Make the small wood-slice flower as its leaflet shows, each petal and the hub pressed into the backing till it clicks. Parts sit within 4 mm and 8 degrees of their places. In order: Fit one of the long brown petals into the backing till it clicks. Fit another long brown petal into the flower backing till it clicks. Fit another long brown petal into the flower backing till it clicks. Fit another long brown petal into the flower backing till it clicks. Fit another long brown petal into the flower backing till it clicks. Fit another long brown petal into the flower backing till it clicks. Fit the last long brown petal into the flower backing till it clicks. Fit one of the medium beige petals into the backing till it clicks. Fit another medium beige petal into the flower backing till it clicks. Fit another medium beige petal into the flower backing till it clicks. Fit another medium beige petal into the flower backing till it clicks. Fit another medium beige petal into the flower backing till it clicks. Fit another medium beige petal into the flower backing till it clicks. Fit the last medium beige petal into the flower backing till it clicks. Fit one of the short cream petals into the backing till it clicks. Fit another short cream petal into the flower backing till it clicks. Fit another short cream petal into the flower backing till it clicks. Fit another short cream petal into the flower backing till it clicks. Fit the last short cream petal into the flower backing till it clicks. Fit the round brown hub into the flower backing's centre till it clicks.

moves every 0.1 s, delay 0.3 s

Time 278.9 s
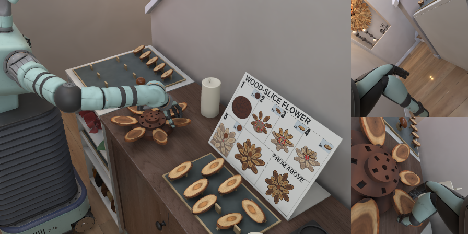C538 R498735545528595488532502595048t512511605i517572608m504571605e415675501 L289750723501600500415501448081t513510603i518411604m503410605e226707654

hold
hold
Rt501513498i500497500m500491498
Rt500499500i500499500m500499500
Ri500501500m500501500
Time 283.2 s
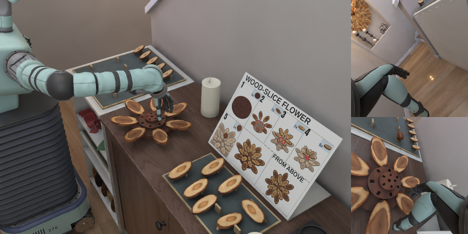C538 R488721540507597475537520591071t512498605i518581605m504581605e412663501 L289750723501600500415500448081t513510603i518411604m503410605e226707654

B500489500
B500478500
B500467500
B500457500
B500448500
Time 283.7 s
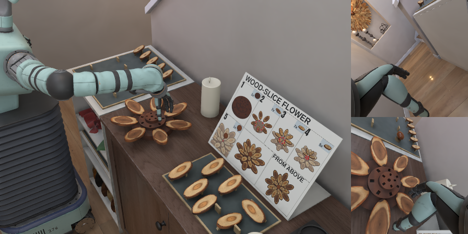C538 R489720538508596475537521590071t512498605i518581605m504581605e414662497 L290750722501600499415501448081t513510603i518411604m503410605e228707649

B500442501
B500439501
B500437500
B500437500
B500440500
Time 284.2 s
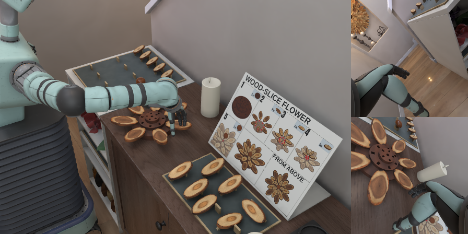C538 R504721514507597475537520591071t512498605i518581605m504581605e430662472 L304749697501600500415501448081t513510603i518411604m503410605e243707624

B500445500
B500452500
B500460500
B500471500
B500482500
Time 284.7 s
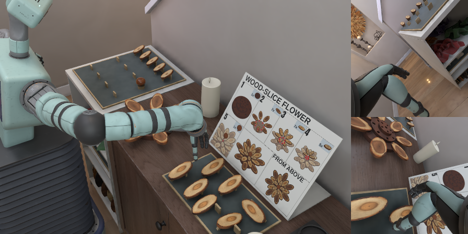C538 R521722485507597476537520591071t512498605i518581605m504581605e447662445 L322749669500600500415501448081t513510603i518411604m503410605e260707597

hold
hold
hold
hold
hold
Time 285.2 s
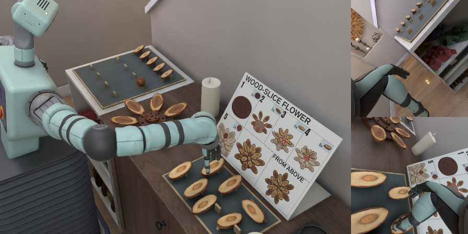C538 R527721476507597476537520591071t512498605i518581605m504581605e451662438 L328749659501600500415501448081t513510603i518411604m503410605e265707590

hold
hold
hold
hold
R497498498500497499500
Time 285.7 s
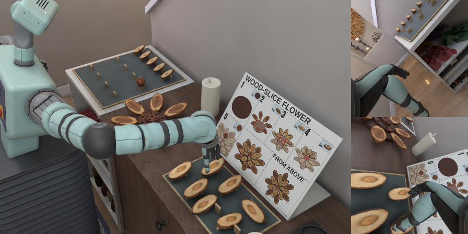C538 R527721476507597476537520591071t512498605i518581605m504581605e451662438 L328749659501600500415500448081t513510603i518411604m503410605e265707590

R496497496501494499500
R493498494502490499500
R491498493502487499500
R490498492502485499500
R489499490503484499500
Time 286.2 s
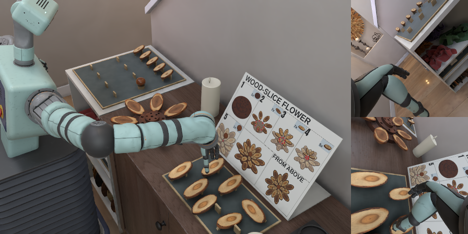C538 R526721476510597477531519593071t512498605i518581605m504581605e450660438 L328749660501600500415500448081t513510603i518411604m503410605e265707590

R489499490503483498500
R490498490503483498500
R490498491503483499500
R489498491503483500500
R489499490503483500500
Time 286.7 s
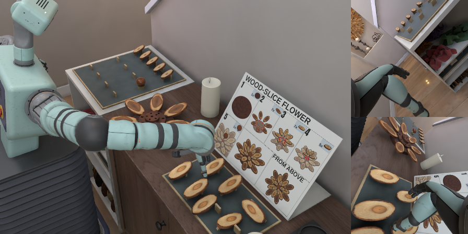C538 R521721471519597486502513599071t512498605i518581605m504581605e447655438 L327749660501600500415501448081t513510603i518411604m503410605e265707590

R490499490503483500500
R490498490504483500500
R490498490503483500500
R491501491502484500500
R492504493502487500500
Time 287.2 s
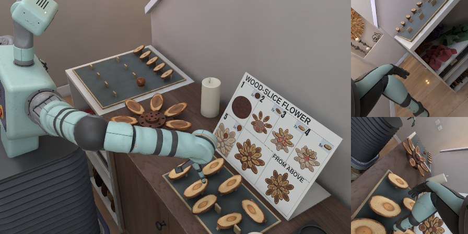C538 R516721466522598500470507595071t512498605i518581605m504581605e447656437 L328750660501600500415500448081t513510603i518411604m503410605e265707590

R494508495502492500500
R496510498501496501500
R498507499
hold
hold
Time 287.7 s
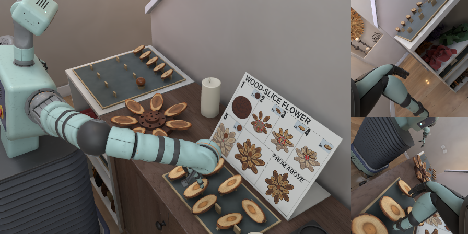C538 R512724463521597510448502586071t512498605i518581605m504581605e449660437 L328750660501600500415500448081t513510603i518411604m503410605e265707590

hold
hold
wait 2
R501507501501499499500t500504500i500494500m500495500
R502515502502498500500
R503517502t500504500i500494500m500495500
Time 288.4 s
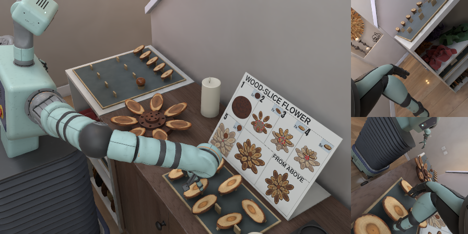C538 R512726462520597510448502585071t512498605i518581605m504581605e449661437 L328750660501600500415500448081t513510603i518411604m503410605e265707590

R503516502501499500500t500504500i500494500m500495500
R502512502t500504500i500494500m500495500
R500508501t500504500i500495500m500495500
Rt500504500i500495500m500495500
R499499501t500504500i500495500m500495500
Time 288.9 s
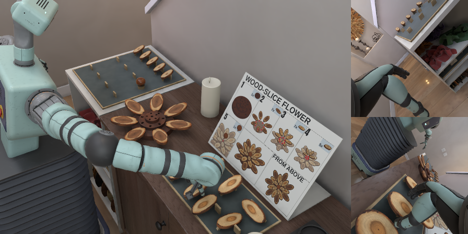C538 R514735464520597513446500584056t512504605i518571605m504573605e452669437 L328749660501600500415500448081t513510603i518411604m503410605e265707590

Rt500504500i500495500m500495500
Rt500504500i500495500m500495500
Rt500504500i500495500m500495500
Rt500499500i500501500m500495500
Ri500501500m500495500
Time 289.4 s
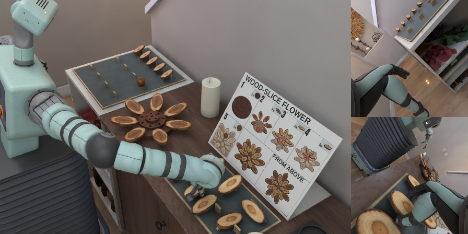C538 R514736464520597513446500584044t512509605i518564605m504566605e453670437 L328749660501600500415500448081t513510603i518411604m503410605e265707590

Rt501505500i500496500m500499500
Rt501518498i499489498m500497499
Rt502528494i499483496m500494497
Rt502529493i499483495m500491497
Rt502529493i500481495m500489497
